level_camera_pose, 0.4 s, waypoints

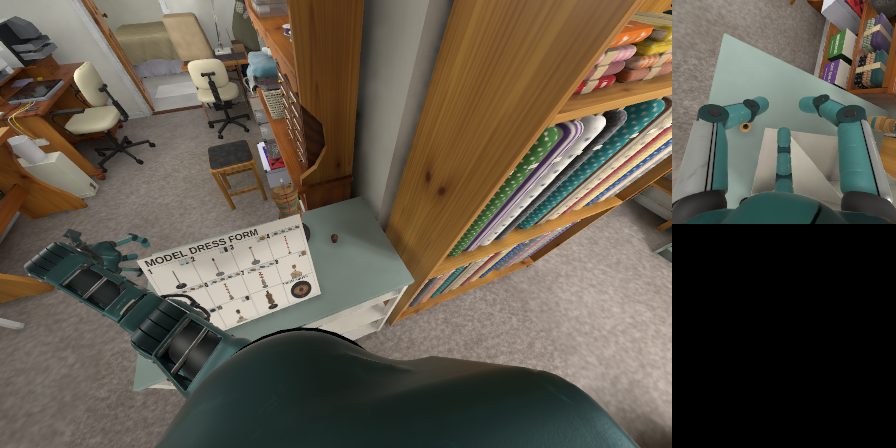R -575 579 335, 8 79 61, 97 -20 14, 42, tips 0 -30 152, 25 15 152, -26 15 152. Base. Head -24 52. Camera 1543, 0 79 61, 100 0 0
R356645334508579561597480514042t500500500i500500500m500500500 B500500500 E500500

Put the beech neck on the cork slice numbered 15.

R358673320502577564588468535042
